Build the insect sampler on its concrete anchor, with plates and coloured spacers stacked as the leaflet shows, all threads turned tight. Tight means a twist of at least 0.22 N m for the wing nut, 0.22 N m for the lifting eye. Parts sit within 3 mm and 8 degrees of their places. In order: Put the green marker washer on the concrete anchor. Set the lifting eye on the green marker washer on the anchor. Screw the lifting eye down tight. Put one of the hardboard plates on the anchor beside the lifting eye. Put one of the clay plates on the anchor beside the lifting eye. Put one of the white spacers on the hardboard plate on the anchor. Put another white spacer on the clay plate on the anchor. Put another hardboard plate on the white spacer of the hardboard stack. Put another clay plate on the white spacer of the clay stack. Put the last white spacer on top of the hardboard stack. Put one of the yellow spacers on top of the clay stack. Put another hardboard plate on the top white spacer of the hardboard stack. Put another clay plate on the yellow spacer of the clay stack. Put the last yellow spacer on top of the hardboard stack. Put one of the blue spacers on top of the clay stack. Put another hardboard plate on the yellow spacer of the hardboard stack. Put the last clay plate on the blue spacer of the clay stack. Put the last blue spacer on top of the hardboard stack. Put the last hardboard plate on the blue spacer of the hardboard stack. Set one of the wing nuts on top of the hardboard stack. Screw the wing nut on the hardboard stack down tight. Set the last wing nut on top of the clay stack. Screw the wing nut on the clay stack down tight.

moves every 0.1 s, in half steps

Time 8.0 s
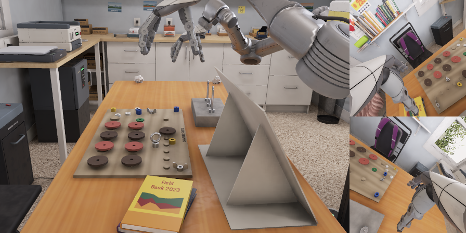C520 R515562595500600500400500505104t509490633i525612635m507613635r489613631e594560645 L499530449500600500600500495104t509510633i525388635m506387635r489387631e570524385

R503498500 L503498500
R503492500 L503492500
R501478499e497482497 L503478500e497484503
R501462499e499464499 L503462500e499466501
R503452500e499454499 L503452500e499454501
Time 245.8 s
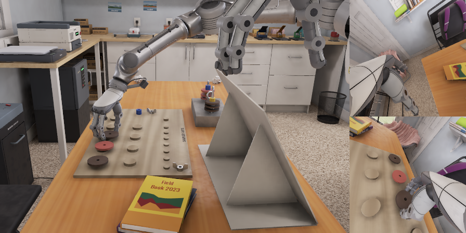C520 R446608500500600500438500421049t513517634i526583636m507581635r489544564e533513541 L531518348500600500596500529104t509510633i525388635m506387635r489387631e620512312

R503470500t501515498r500501497
R507450502t501515498r500501498e500464506
R515436505500496500500t501515498e504450516 Le496502501
R539430516500488500500t501515498r500501499e518440540
R568436530500480500500t501515498r499502499e533440568
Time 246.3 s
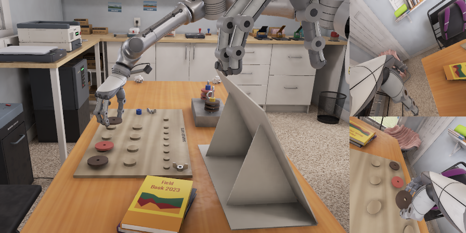C520 R451595503499600500443500418049t513517634i526583636m507581635r489546561e535502547 L531519348500600500596500529104t509510633i525388635m506387635r489387631e620512312

R585442539499474499500t501515498e541448577
R592444540499472499500t501515498
R592446540500472497500t501515498
R592448540500472497500t501515498
R590448539500472497500t501515498e554470562
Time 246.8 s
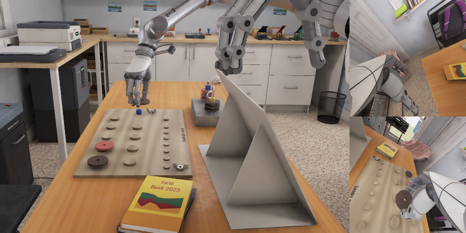C520 R474581513499600500464500407049t513517634i526583636m507581635r488547560e549488568 L531518348500600500596500529104t509510633i525388635m506387635r489387631e620512312

R590450539500472497500t501515498e554472556
R593454542500470497500t501515498e560478556
R595456543500470497500t501515498e560482553
R597462544500470497500t501515498e562484549
R597468541500470497500t501515498e560490545
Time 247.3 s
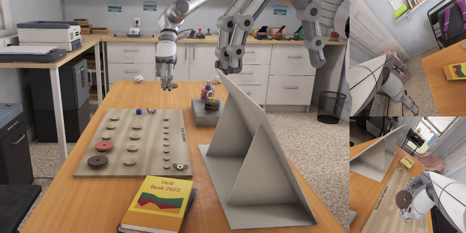C520 R498570524499600500489500401049t513517634i526583636m507581635r488547560e566481584 L531518348500600500596500529104t509510633i525388635m506387635r489387631e620512312

R599474542500468497500t501515498e562492541
R599480545500468497500t501515498e562492538
R600484546500468497500t501515498e561494534
R602490545500470497500t501515498e561494531
R595496541500470497500t501515498
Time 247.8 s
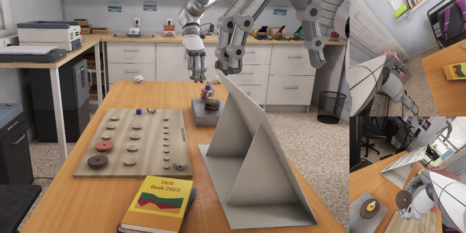C520 R524566536499600500516500401049t513517634i526583636m507581635r488547560e585479595 L531518348500600500596500529104t509510633i525388635m506387635r489387631e619512312

R583498537500474497500t501515498
R561500528500480497500t501515498
R542500519500488497500t501515498
R521500508500494497500t501515498
Rt501515498
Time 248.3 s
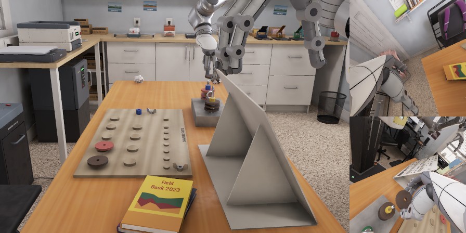C520 R535567541500600500529500404049t513517634i526583636m507581635r488547560e594478599 L531518348500600500596500529104t509510633i525388635m506387635r489387631e619512312

Rt501515498
Rt501515498
Rt501515498
Rt501515498
Rt500515498
Rt500515498
Rt500515498
Rt501515498
R504498502t501515498
R507506510t500515498
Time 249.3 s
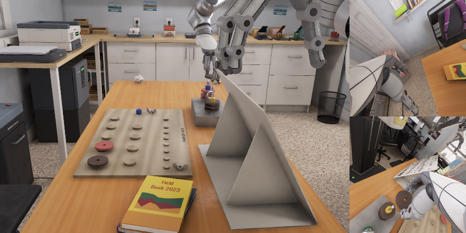C520 R535567541500600500529500404049t513517634i526583636m507581635r488547560e594478599 L531518348500600500596500529104t509510633i525388635m506387635r489387631e619512312

R509516519t500515498
R509522522t500515498
R509524519t500515498
R507524510t500515498m500494499
R506520503t500515498
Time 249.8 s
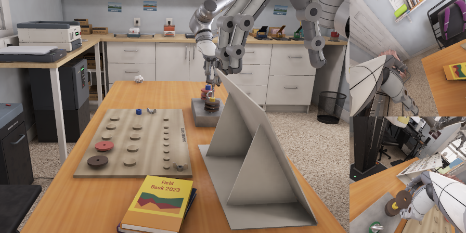C520 R537573545500600500529499404049t513517634i526583636m507581635r488547560e594479599 L531518348500600500596500529104t509510633i525388635m506387635r489387631e619512312

R503516500t500515498
R501512499t500515498
R501510499t500515498
R503506500t500515498
R503502500t500515498
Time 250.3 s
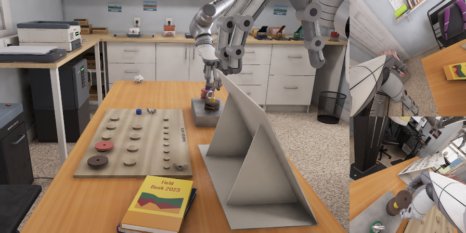C520 R537576546500600500529500404049t513517634i526583636m507581636r488547560e593480599 L531518348500600500596500529104t509510633i525388635m506387635r489387631e619512312

Rt500515498
Rt500515498
Rt500515498
R501500499t500515498
R501506499t500515498
R503514500t500515498
R503522500t500515498
R503528500t500515498
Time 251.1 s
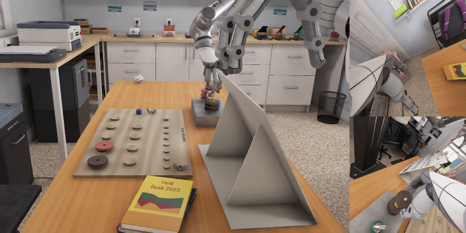C520 R537579546500600500529500404049t513517634i526583636m507581636r488547560e591480598 L531518348500600500596500529104t509510633i525388635m506387635r489387631e619512312

R501534499t500515498
R503534497t501515498i500493499m500493499
R504524496t501513498i500495499m500494499
R503512497t500509498
Rt499501500i500503501m500503501r501499502
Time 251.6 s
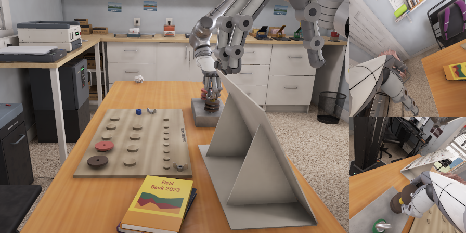C520 R537587546500600500529499404024t515530633i525571634m507570634r488547560e587482597 L531518348500600500596500529104t509510633i525388635m506387635r489387631e619512312

Rt498490501i501512501m500513501r501499505
Rt497483501i501517501m500518501r501497509
Rt497483501i500514501m500515501r500499506
Rt498490500r500499505
Rr500499503
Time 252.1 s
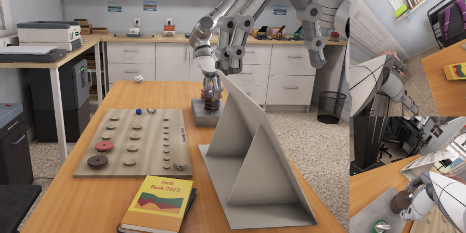C520 R537587545500600500529500404061t512512634i525589636m507589635r489545569e587482597 L531518348500600500596500529104t509510633i525388635m506387635r489387631e620512312

hold
R503496500
R501480499
R501460499
R500432497
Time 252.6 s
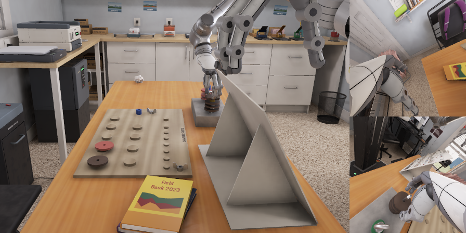C520 R537583546500600500529500404062t512512634i525590636m507590636r490543571e589481598 L531518348500600500596500529104t509510633i525388635m506387635r489387631e619512312

R495414491500502500500t500499501i500502500m500501500
R468422475500510500500m500502500
R440444455500520500500t500499500
R417470440500524500500
R411486433500526500500e425500466
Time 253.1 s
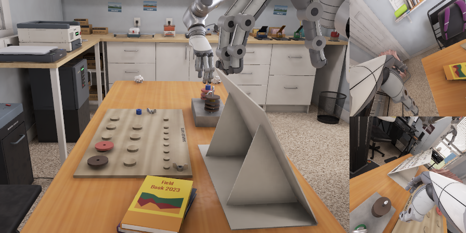C520 R526567538500600500518500402065t512511634i525591636m507592636r490543571e588479596 L531518348500600500596500529104t509510633i525388635m506387635r489387631e619512312

R409496431500528500500
R411500433500530503500
R412508434500530503500
R412516434500528503500e421508447
R412524434500528503500e419512442
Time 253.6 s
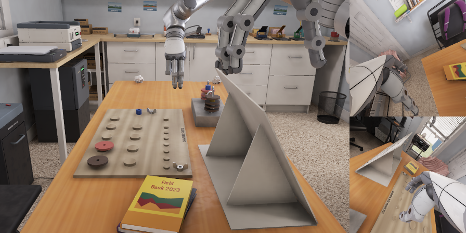C520 R504568522501600500495500400065t512510634i525591636m507592636r490543571e568481585 L531518348500600500596500529104t509510633i525388635m506387635r489387631e619512312

R412530434500528503500e423512437
R413536436500526503500e423518432
R415538437500526503500e425518425
R416538439500528503500
R415536437500528503500
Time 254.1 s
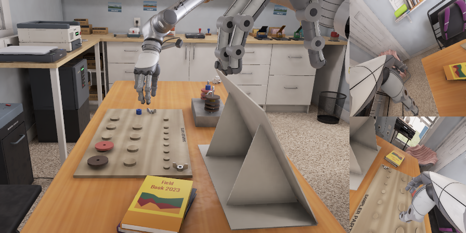C520 R479578503502600500469501405065t512510634i525591636m507592636r490543571e549485567 L531518348500600500596500529104t509510633i525388635m506387635r489387631e619512312

R415538437501526504500
R415538437501526504500e439530404
R416540439501528504500
R418538437501528504500
R426542443500524503500
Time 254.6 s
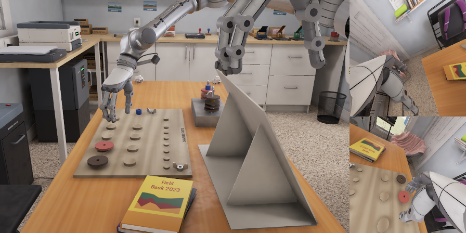C520 R457588487502600500447501415065t512510634i525591636m507592636r490543571e535493544 L531518348500600500596500529104t509510633i525388635m506387635r489387631e620512312

R435542454500520503500
R460542472501514504500
R482534487
R496520498
hold
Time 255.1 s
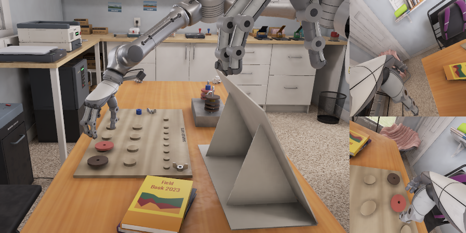C520 R447597480501600501439501421065t512510634i525591636m507592636r490543571e531503532 L531518348500600500596500529104t509510633i525388635m506387635r489387631e620512312

R504500502
Re496504490
hold
hold
hold
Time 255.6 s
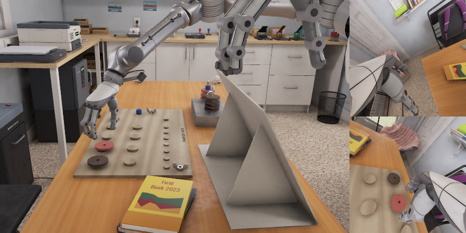C520 R447598480500600501439501421065t512510634i525591636m507592636r490543571e530503531 L531518348500600500596500529104t509510633i525388635m506387635r489387631e620512312

hold
R503514497
R502530493
R503540492
R503536494
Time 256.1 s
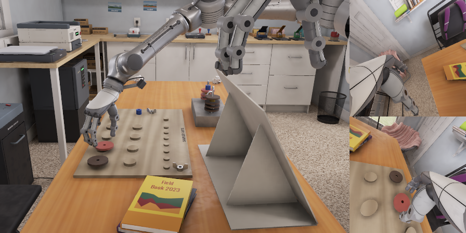C520 R447604479500600501439501421065t512510634i525591636m507592636r490543571e530508530 L531518348500600500596500529104t509510633i525388635m506387635r489387631e620512312

R504530499499502501500
R506524500
R504514502
hold
hold
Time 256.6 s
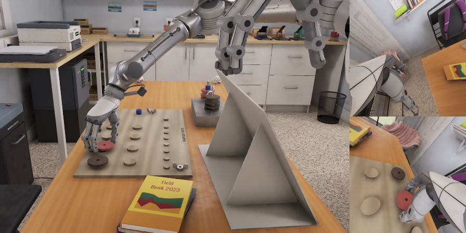C520 R447609479500600500438500422065t512510634i525591636m507592636r490543571e530512529 L531518348500600500596500529104t509510633i525388635m506387635r489387631e620512312

Rt500502501m500498500
R503496500t501506501i500497500m500495500
Rt501509500i500493499m500491499
Rt502510500i500490500m500490500
Rt502510500i500489500m500489500
Rt500501500i501500500m500499500
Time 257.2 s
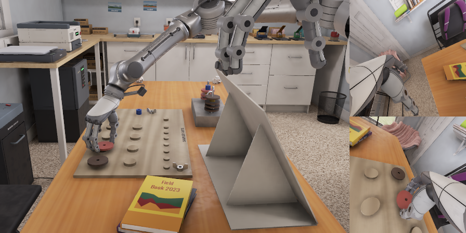C520 R447608479500600500438500422051t513517635i526584636m507583636r490543571e530512529 L531518348500600500596500529104t509510633i525388635m506387635r489387631e620512312

Rt500508498i500499499m500499498r500500499
Rt501514497i499497499m500497498r500500497
Rt501515497i499494499m500494498
Rt501514498i499492499m500491499r500500497
Rt501513498i499491499r500500497
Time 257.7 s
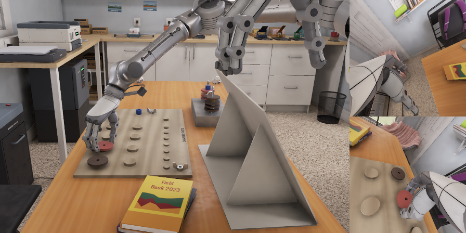C520 R447609479500600500438500422050t513519634i526585635m507584635r490543568e530512529 L531518348500600500596500529104t509510633i525388635m506387635r489387631e620512312

Rt501514498r500500497
Rt501514498r500500497
R503494500t501514498r500501497
R503484500t501514498r500501497
R504472502t501515498i499493499r500501497
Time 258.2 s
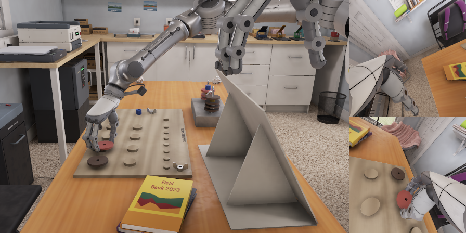C520 R447608479500600500438500422049t513518634i526584635m507584636r490544563e530511529 L531518348500600500596500529104t509510633i525388635m506387635r489387631e620512312

R506452503500498500500t501515498e499468501
R512438510500496500500t501515498r499501498
R531436534500488500500t501515498m500493498
R556448557500478500500t501515498r500502499
R568456573499474499500t501515498
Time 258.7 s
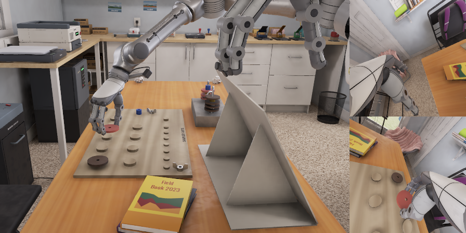C520 R453595485499600500445500417050t513518634i525584635m507583635r489546560e533499540 L531519348500600500596500529104t509510633i525388635m506387635r489387631e620512312

R572462578500474497500t501515498r500501500e540480594
R572464578500472497500t501515498e542486587
R572464578500472497500t501515498e546488583
R572464578500472497500t501515498e548488576
R572464578500472497500t501515498e550488569
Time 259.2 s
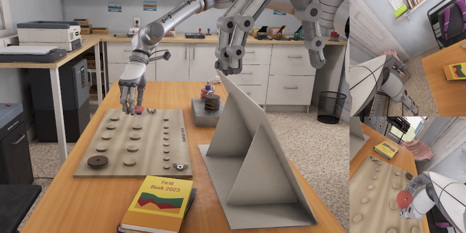C520 R470585505499600500466500406050t513518634i525584635m507583635r489547560e545492564 L531518348500600500596500529104t509510633i525388635m506387635r489387631e620512312

R572466578500472497500t501515498e550490563
R572466578500472497500t501515498e551490559
R572464578500472497500t501515498e553488554
R572464578500472497500t501515498e550490549
R572468578500472497500t501515498e551488543
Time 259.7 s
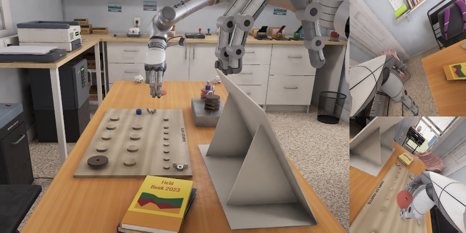C520 R488576525499600500490500400050t513518634i525584635m507583635r489547560e560488581 L531518348500600500596500529104t509510633i525388635m506387635r489387631e620512312

R572470578500472497500t501515498e549490539
R573474579500470497500t501515498e548488534
R573478579500470497500t501515498e547488530
R573480579500472497500t501515498e547488527
R575484581500472497500t501515498e548490526
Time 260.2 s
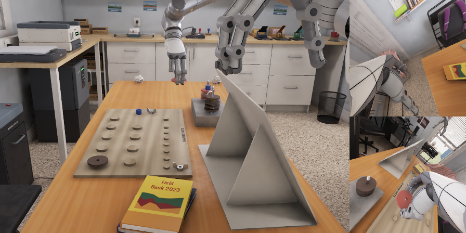C520 R507570546499600500516500401050t513518634i525584635m507583635r489547560e575484591 L531518348500600500596500529104t509510633i525388635m506387635r489387631e620512312

R576488579500470497500t501515498e546492523
R577492581500470497500t501515498e543492520
R575496581500472497500t501515498
R575498581501472499500t501515498
R569500575501472499500t501515498
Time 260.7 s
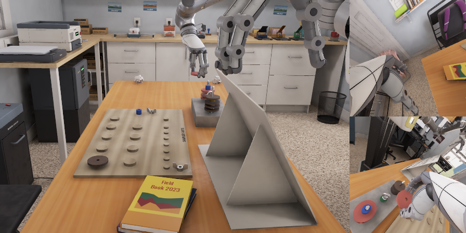C520 R525569566499600499540500408050t513518634i525584635m507583635r489547560e589481598 L531518348500600500596500529104t509510633i525388635m506387635r489387631e619512312

R561502566503476497500t501515498
R545504548502482496500t501515498
R531504531500488497500t501515498
R516500515501494499500t501515498
Rt501515498
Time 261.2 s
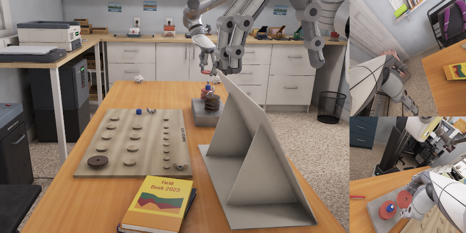C520 R535570578500600500553500415050t513518634i525584635m507583635r489547560e595480599 L531518348500600500596500529104t509510633i525388635m506387635r489387631e619512312

Rt501515498
Rt501515498
Rt501515498
Rt501515498
Rt501515498
Rt501515498
Rt501515498
Rt501515498
R504500502t501515498
R505506512t501515498
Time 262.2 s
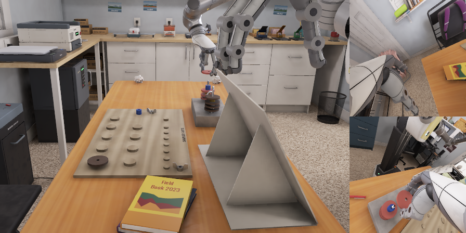C520 R536570578500600500553500415050t513518634i525584635m507583635r489547560e595480599 L531518348500600500596500529104t509510633i525388635m506387635r489387631e619512312

R506514521t501515498
R506522524t501515498
R506524521t501515498
R504522513t501515498
R504520504t501515498
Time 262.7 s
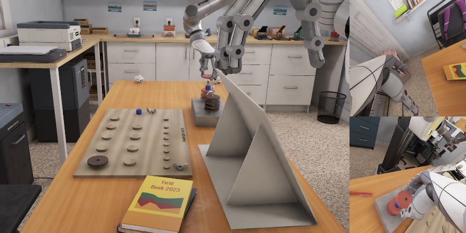C520 R536576584500600500553500415050t513518634i525584635m507583635r489547560e593481599 L531518348500600500596500529104t509510633i525388635m506387635r489387631e619512312

R503516500t501515498
R501512499t501515498
R501510499t501515498
R501506499t501515498
R503502500t501515498m500492498
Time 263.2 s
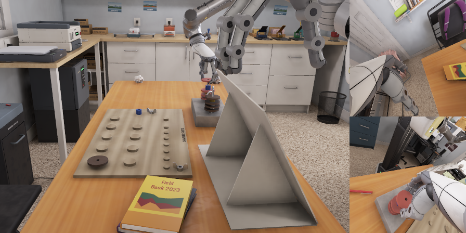C520 R536580584500600500553500415050t513518634i525584635m507583635r489547560e591482599 L531518348500600500596500529104t509510633i525388635m506387635r489387631e619512312

Rt501515498
Rt501515498
Rt501515498
Rt501515498
R504504499t501515498
R504510499t501515498
R501514499t501515498
